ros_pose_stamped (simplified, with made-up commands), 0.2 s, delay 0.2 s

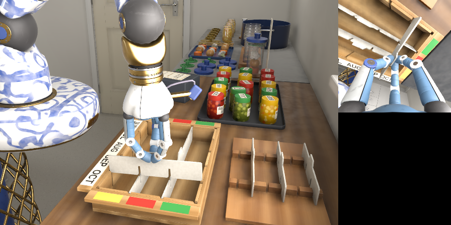R 445 -153 101, 4 1 -100, -1 -100 -1, 0, tips 0 -10 146, 6 4 146, -6 4 146. Base. Camera 611 -691 427, -22 89 -39, 97 24 0
pose: {position: {x: 0.4447, y: -0.1531, z: 0.1008}, orientation: {x: -1.000, y: 0.005, z: -0.022, w: 0.006}}
gripper: {position: 0.0000}
thumb: {thumb_x: 0.0000, thumb_y: -0.0099, thumb_z: 0.1464}
index: {index_x: 0.0057, index_y: 0.0040, index_z: 0.1462}
middle: {middle_x: -0.0058, middle_y: 0.0042, middle_z: 0.1459}
base: {forward: 0.0000, left: 0.0000, turn_left: 0.000}

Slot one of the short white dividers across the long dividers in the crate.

pose: {position: {x: 0.4452, y: -0.1527, z: 0.0950}, orientation: {x: -1.000, y: 0.006, z: 0.002, w: 0.005}}
thumb: {thumb_x: 0.0000, thumb_y: 0.0028, thumb_z: 0.1396}
index: {index_x: -0.0091, index_y: -0.0056, index_z: 0.1361}
middle: {middle_x: 0.0088, middle_y: -0.0046, middle_z: 0.1359}
base: {forward: 0.0000, left: -0.0001, turn_left: 0.000}
